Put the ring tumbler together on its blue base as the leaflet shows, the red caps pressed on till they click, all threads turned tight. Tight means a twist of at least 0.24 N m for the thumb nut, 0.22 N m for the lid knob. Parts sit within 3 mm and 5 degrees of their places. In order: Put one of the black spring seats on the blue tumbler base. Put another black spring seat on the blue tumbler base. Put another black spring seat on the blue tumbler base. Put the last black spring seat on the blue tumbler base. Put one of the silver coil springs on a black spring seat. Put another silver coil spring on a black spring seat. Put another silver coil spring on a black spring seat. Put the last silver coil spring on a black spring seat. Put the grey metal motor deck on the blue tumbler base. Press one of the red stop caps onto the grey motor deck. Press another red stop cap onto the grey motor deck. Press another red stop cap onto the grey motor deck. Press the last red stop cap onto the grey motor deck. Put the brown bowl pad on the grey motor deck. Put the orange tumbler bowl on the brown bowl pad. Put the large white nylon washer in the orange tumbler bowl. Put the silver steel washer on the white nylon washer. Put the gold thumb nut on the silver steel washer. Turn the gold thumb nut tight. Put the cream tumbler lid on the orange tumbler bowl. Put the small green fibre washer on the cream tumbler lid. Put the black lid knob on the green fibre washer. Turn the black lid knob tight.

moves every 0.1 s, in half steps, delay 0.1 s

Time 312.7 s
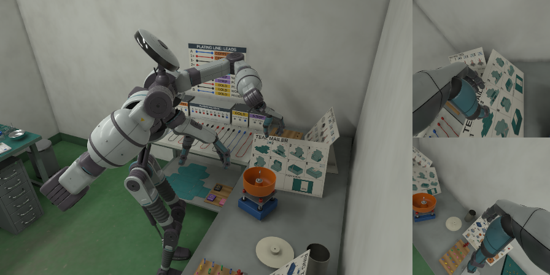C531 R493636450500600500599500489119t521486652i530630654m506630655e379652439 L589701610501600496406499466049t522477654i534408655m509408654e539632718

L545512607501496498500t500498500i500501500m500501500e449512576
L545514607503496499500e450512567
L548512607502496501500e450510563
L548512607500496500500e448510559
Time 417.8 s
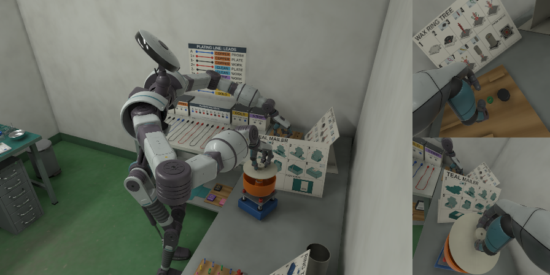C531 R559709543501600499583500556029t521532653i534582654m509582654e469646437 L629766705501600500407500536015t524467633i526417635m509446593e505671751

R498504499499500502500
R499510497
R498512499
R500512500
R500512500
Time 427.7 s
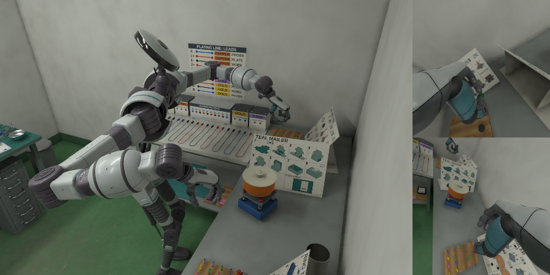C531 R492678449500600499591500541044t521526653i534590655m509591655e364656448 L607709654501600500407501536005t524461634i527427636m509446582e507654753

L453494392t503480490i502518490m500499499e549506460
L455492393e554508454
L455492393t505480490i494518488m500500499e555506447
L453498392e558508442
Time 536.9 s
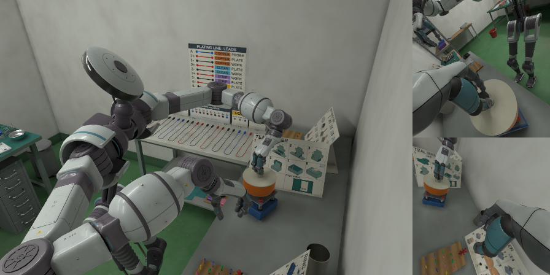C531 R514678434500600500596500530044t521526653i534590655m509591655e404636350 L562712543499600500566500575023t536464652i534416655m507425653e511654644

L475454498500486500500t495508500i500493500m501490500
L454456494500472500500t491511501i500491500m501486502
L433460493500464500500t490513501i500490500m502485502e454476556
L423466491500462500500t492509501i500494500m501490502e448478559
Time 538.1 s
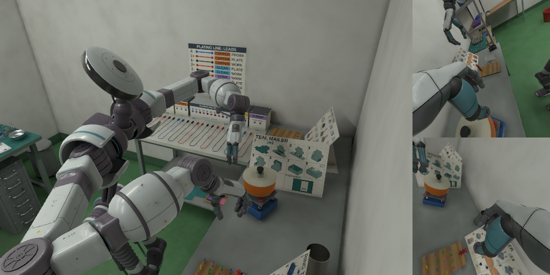C531 R514678434500600500595500530044t521526653i534590655m509591655e403636350 L524691538500600500507500600053t522479653i534405655m509406654e487644668

L482494498
L494498498500496500500
hold
L502500501500500500500
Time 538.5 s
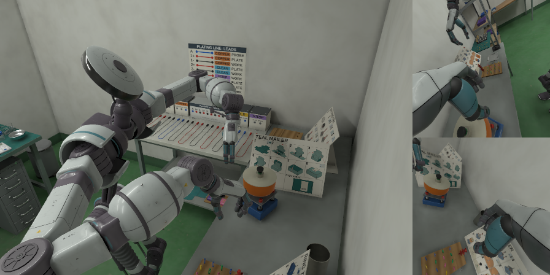C531 R514678434500600500596500530044t521526653i534590655m509591655e404636350 L522690538500600500502500600053t522479653i534405655m509406654e485643669

hold
hold
L500500500
hold
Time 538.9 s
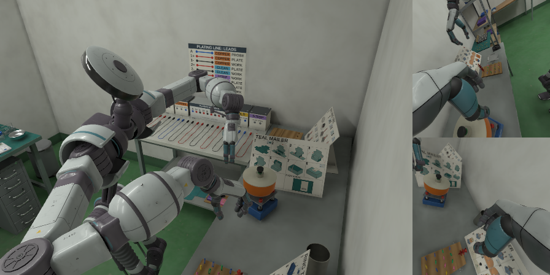C531 R514678434500600500595500530044t521526653i534590655m509591655e404636350 L522690538500600499503501600053t522479653i534405655m509406654e485643670

hold
hold
hold
hold
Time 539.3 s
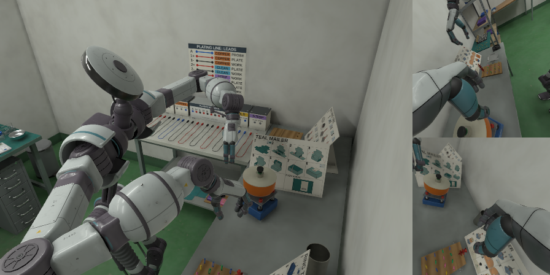C531 R514678434500600500595500530044t521526653i534590655m509591655e404636350 L522690538500600499503501600053t522479653i534405655m509406654e485643669

hold
hold
hold
hold
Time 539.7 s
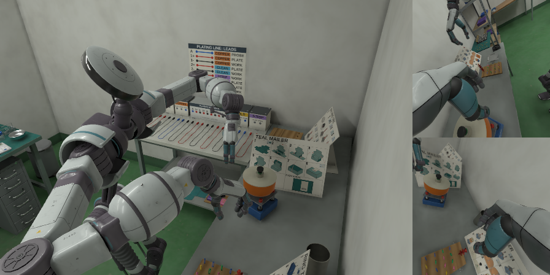C531 R514678434500600500596500530044t521526653i534590655m509591655e404636350 L522690538500600499503501600053t522479653i534405655m509406654e485643669

done
